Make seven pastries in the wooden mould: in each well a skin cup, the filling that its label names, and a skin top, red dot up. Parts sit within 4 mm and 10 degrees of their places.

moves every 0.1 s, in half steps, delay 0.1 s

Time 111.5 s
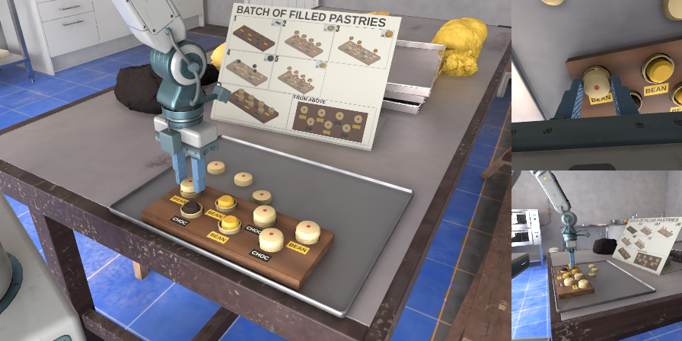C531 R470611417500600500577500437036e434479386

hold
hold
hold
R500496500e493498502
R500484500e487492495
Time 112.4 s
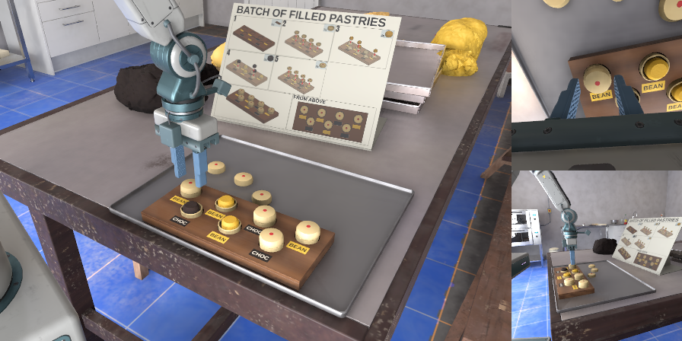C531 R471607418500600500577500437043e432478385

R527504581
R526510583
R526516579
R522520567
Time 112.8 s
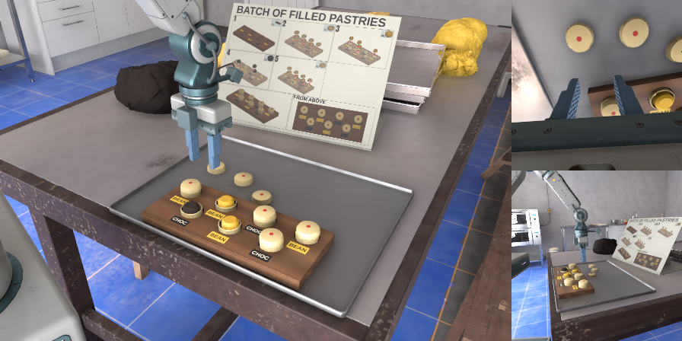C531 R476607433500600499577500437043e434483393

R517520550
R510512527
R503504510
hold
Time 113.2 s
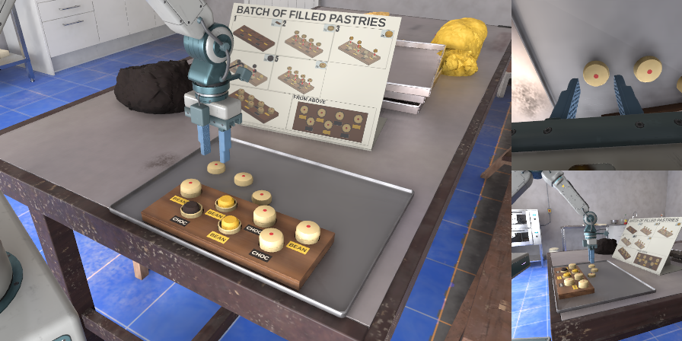C531 R480611444500600499577500437043e437490400

hold
hold
R501516498
R500530500
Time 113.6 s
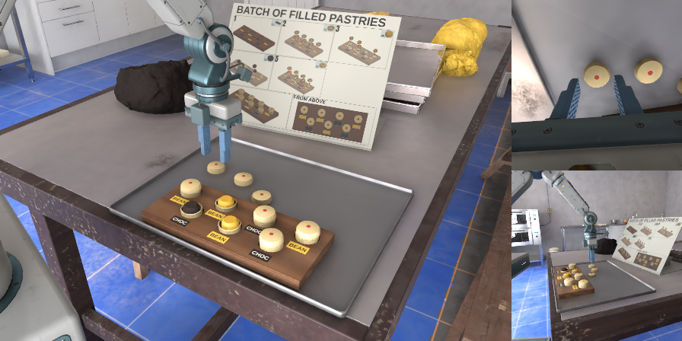C531 R480611444500600500577500437043e437490400

R500536500
R500528500
R501516498
R500506500
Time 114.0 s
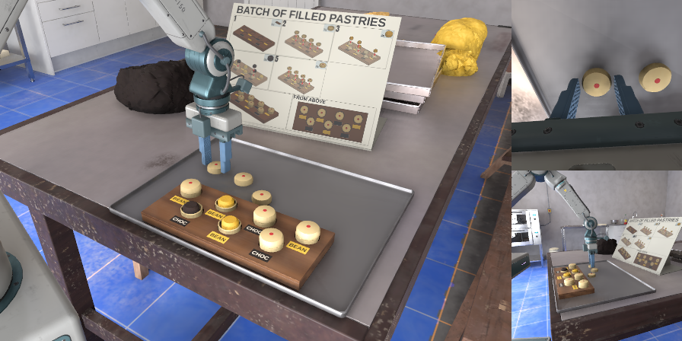C531 R480617444500600500577500437043e439493403

R500500500
R500500500500500500497
R500500500500500500496
hold
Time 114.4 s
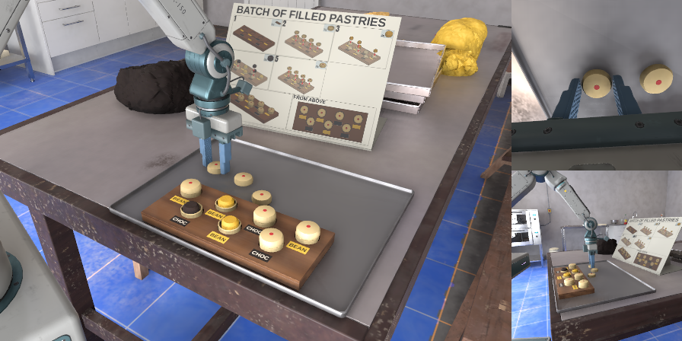C531 R480618444500600500577500437039e439494403

R500500500500500500497
hold
hold
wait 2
R501484498
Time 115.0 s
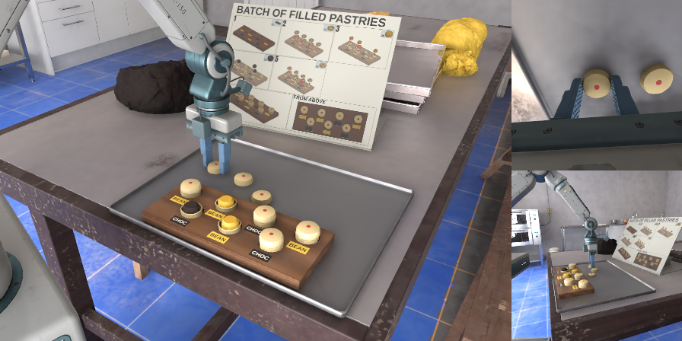C531 R480618444500600500577500437036e439494403

R499468496
R496454475
R492454451
R489456427
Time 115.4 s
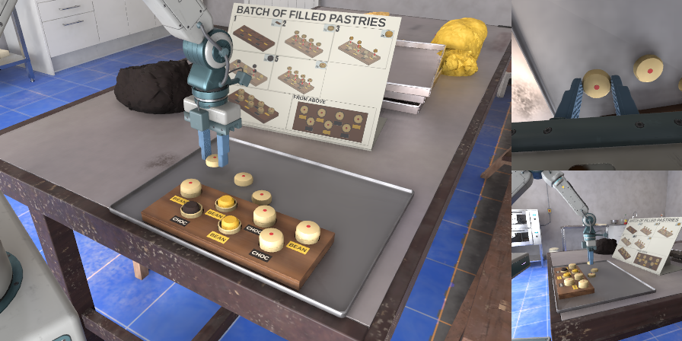C531 R479611441500600500577500437036e437490400

R487464409
R486474400
R485484397500500500500
R484492397
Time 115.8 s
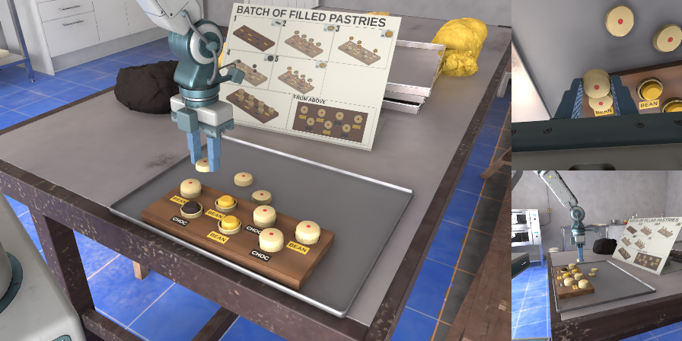C531 R476605423500600500578500437036e434480388

R485498402
R487506415
R490510435
R493508464
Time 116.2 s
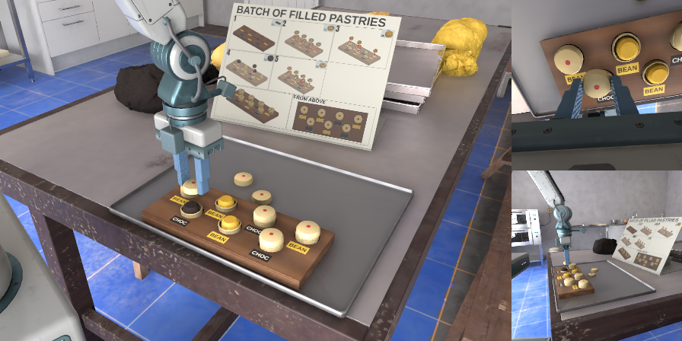C531 R473605404500600500577500437036e433474377

hold
hold
hold
hold
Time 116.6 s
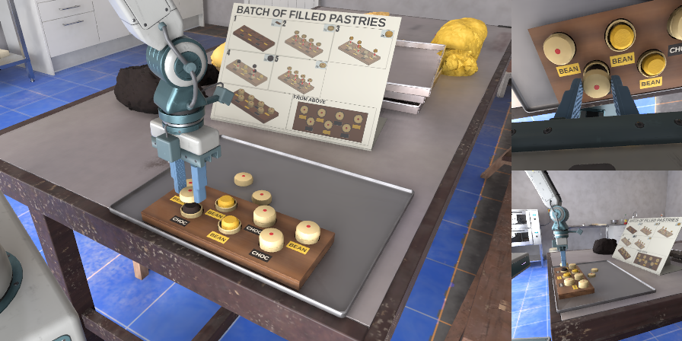C531 R472606402500600500577500437036e433473375

R500514500
R500528500
R500530500
R501522498e510512520
R500512500e504508514
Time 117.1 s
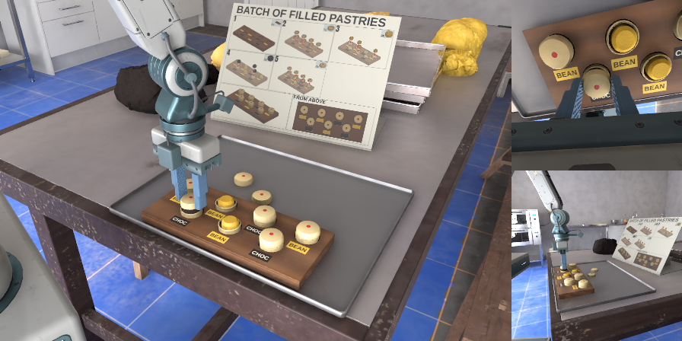C531 R472610402500600500577500437036e436475378

R500508500500500500506
hold
hold
hold
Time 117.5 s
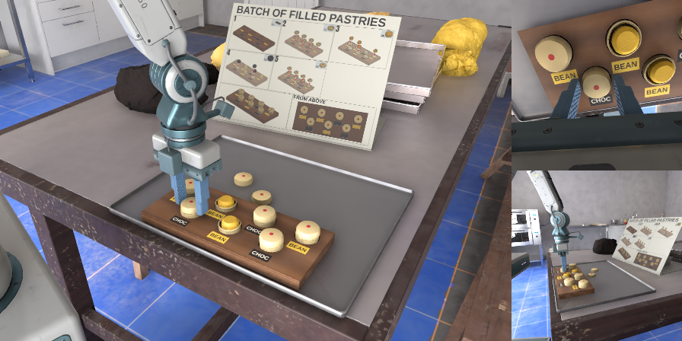C531 R472612402500600500577500437042e437476379

R500496500
R500480500
R502464505
R518464527
R538476555
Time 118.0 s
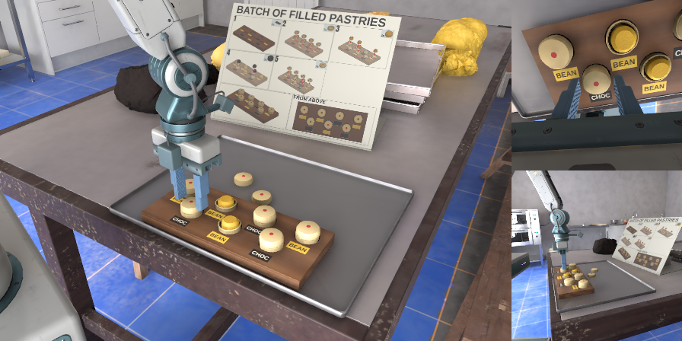C531 R473608402500600500577500437042e434474377

R555494580
R562506591
R564514596
R562520591
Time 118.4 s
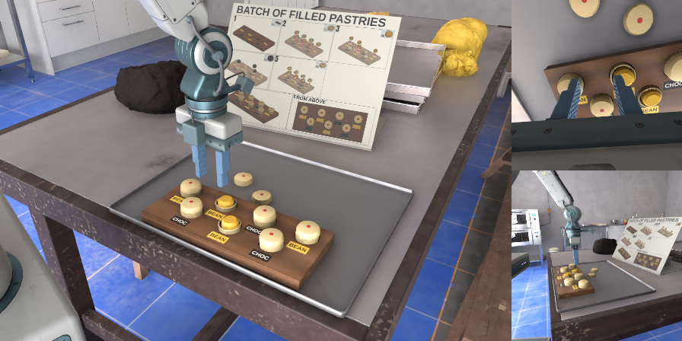C531 R482605416500600500577500437042e437479384

R550524576
R537526557
R521518531
hold
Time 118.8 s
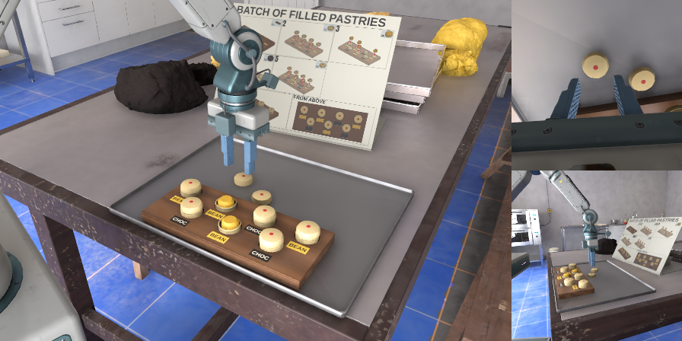C531 R493610431499600500578500437042e444489395

hold
R500498500
hold
R500508500
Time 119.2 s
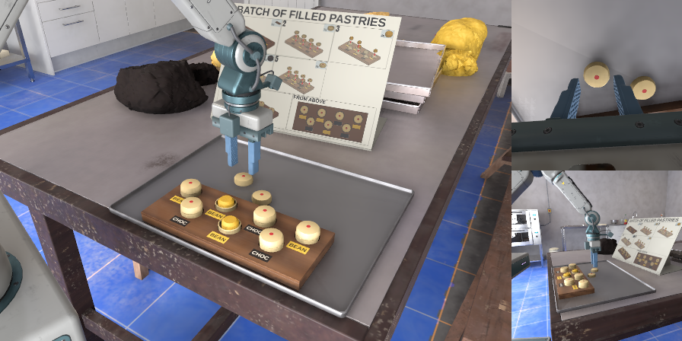C531 R494611433500600500578500437042e445490395

R501524498
R501534498
R500532500
R500522500
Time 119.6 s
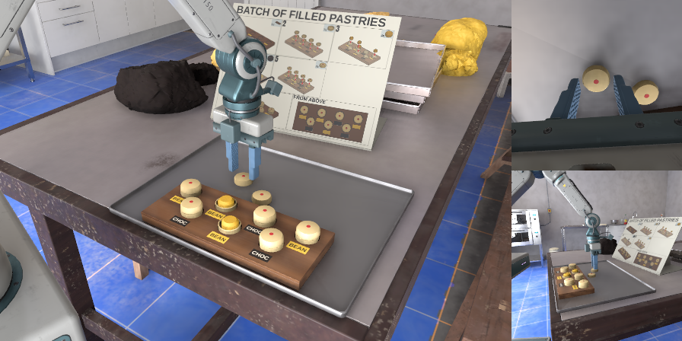C531 R495615433500600500577500437042e447492397

R500512500
hold
hold
R500500500500500500497
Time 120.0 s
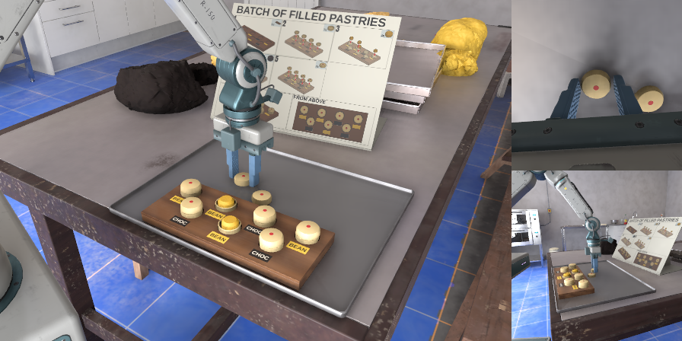C531 R495618433500600500577500437042e448494398

hold
hold
R500500500500500500497
hold
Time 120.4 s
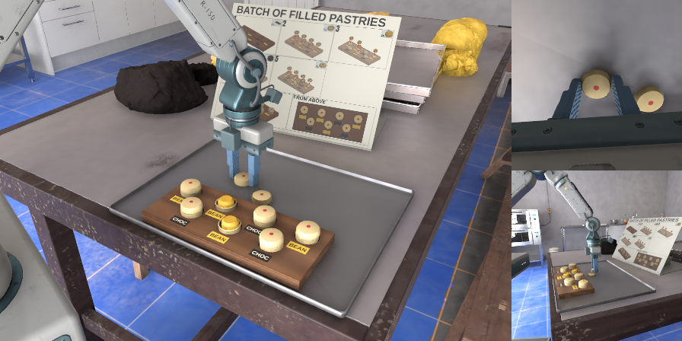C531 R495618433500600500577500437037e448494398

hold
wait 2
R498484499
R499468497
R495452484
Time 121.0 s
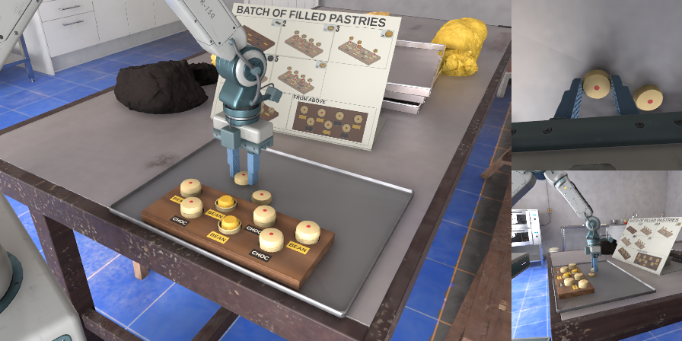C531 R494616433500600500577500437036e447493398

R491448465
R486452442
R482462424
R479476413
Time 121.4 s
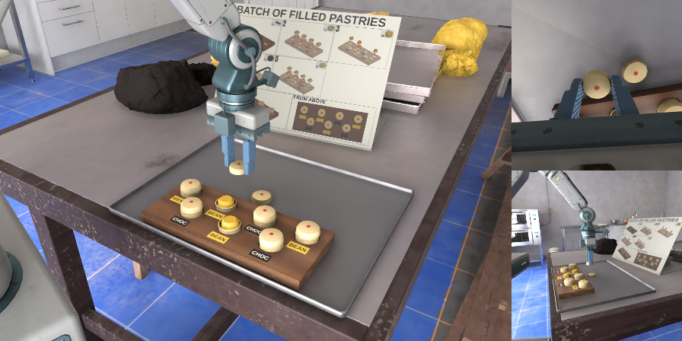C531 R492606424500600500578500437036e443485391

R479488413
R483502426e488478468
R487510447
R491510471
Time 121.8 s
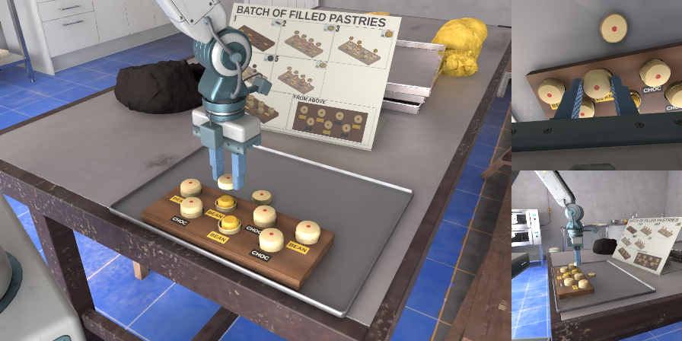C531 R488605408500600501577500437036e440478381

hold
R501500498
hold
hold
R500512500
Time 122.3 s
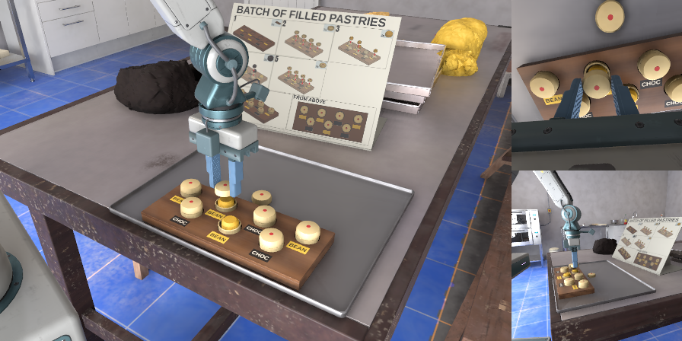C531 R487606406500600500577500437036e440478380

R500526500
R500530500
R500522500
R500512500
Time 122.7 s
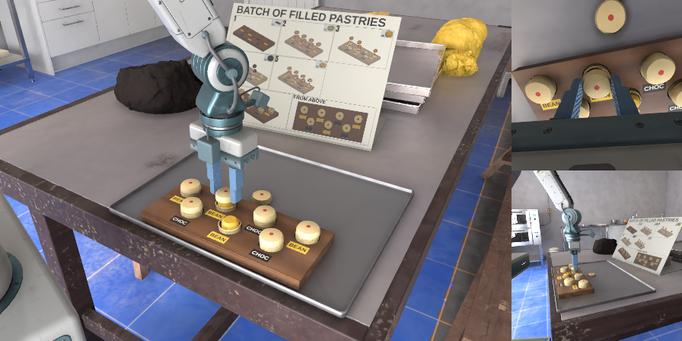C531 R487610406500600500577500437036e442480382

R500506500500500500506
hold
hold
hold
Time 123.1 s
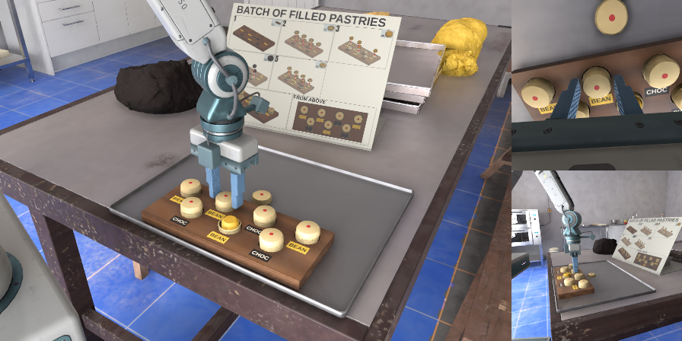C531 R487611406500600500577500437042e443480383

R500498500
R500484500
R504472501
R521470513
R541480527
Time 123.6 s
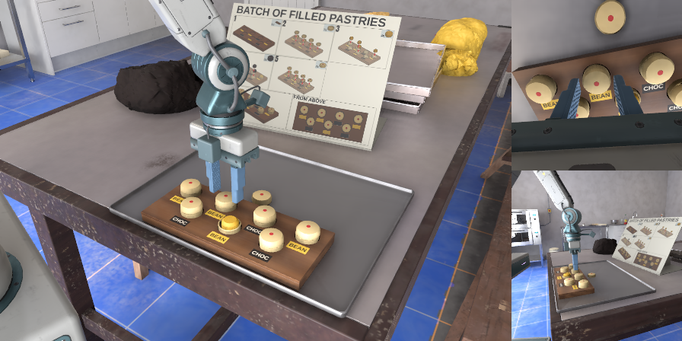C531 R488608406500600500577500437042e442479381

R558498539
R563512543
R555524538
R539528528
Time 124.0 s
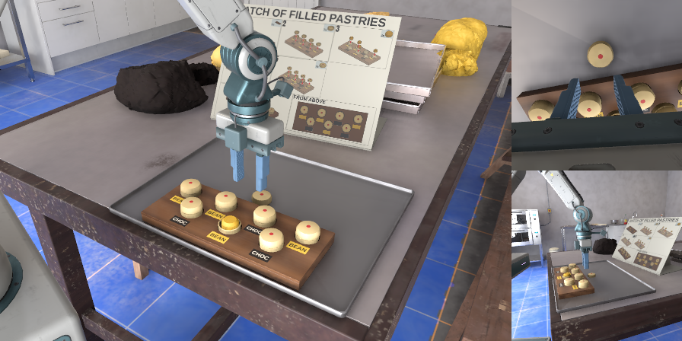C531 R499608414500600500577500437042e446483385

R521518513
R509506505
hold
hold
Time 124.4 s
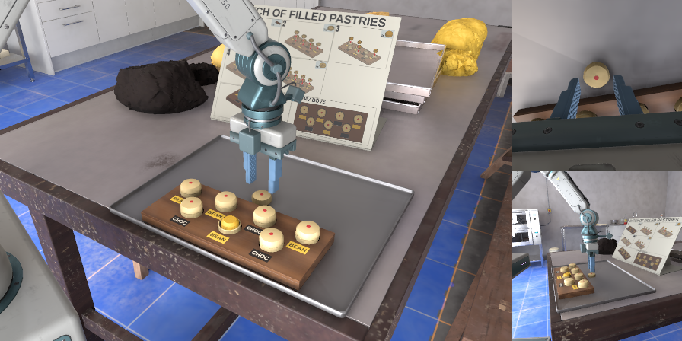C531 R503611416500600500577500437042e451488388

hold
R498516499
R498532499
R501538498
R503528499
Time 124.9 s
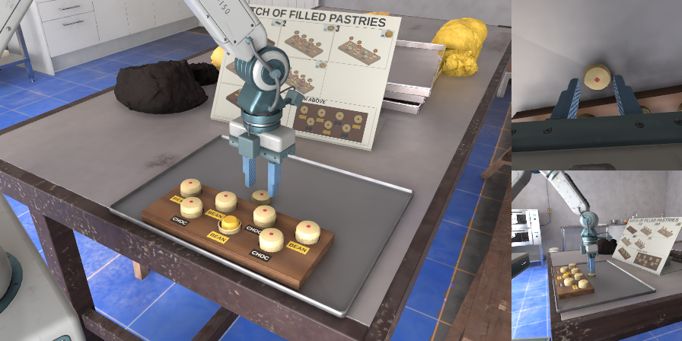C531 R503614416500600500577500437042e452489389

R500516500
hold
hold
R500500500500500500497
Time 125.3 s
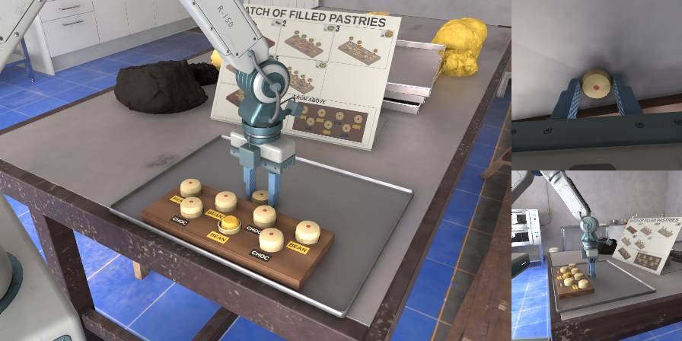C531 R503618416500600500577500437042e454491391

R500500500500500500496
hold
R500500500500500500497
hold
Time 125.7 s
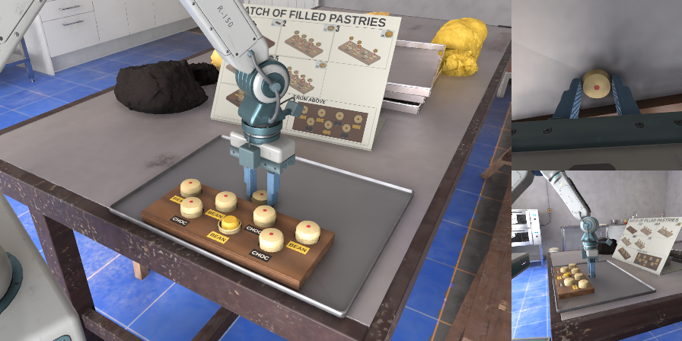C531 R503618416500600500577500437038e454491391

hold
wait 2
R500484500
R499468497
R491450482
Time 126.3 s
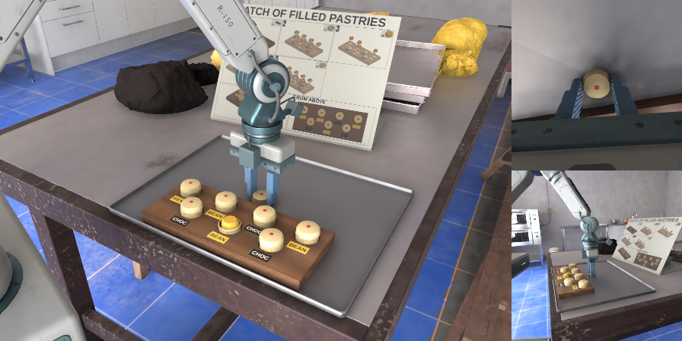C531 R503617416500600500577500437035e453491390

R483446464
R473448444
R463458428
R456474417
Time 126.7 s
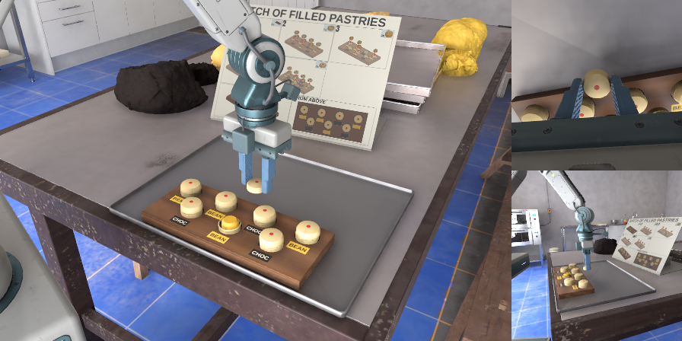C531 R500607410500600500577500437035e448483383

R456490417
R463506430
R473514449
R486512472
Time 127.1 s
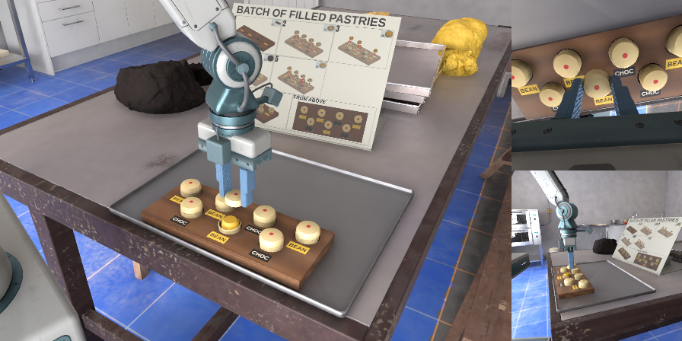C531 R491604394500600500577500437035e442476373

R495506490
hold
R500500500
hold
R500506500
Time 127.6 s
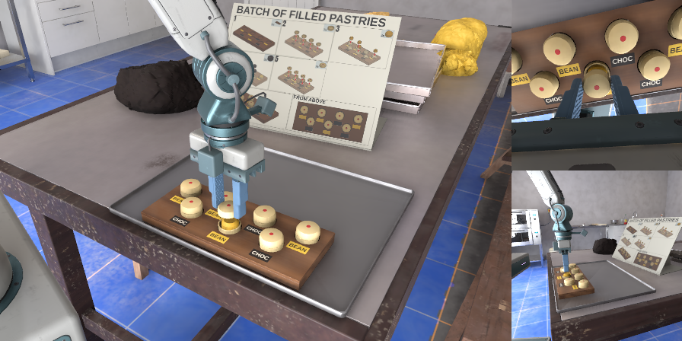C531 R489606391500600500577500437035e443475372

R501520498
R501528498
R501526498
R500518500
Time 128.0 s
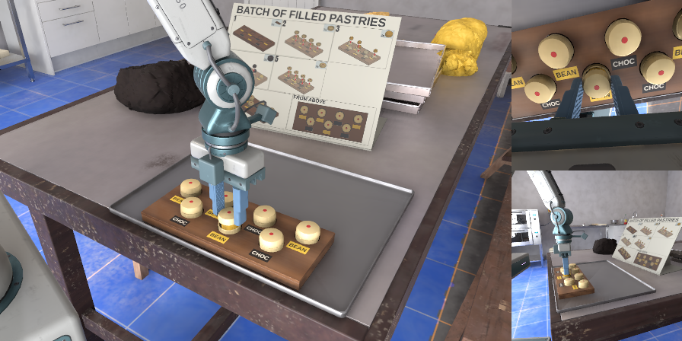C531 R489610391500600500577500437035e445477373

hold
R500504500500500500507
R500500500
hold
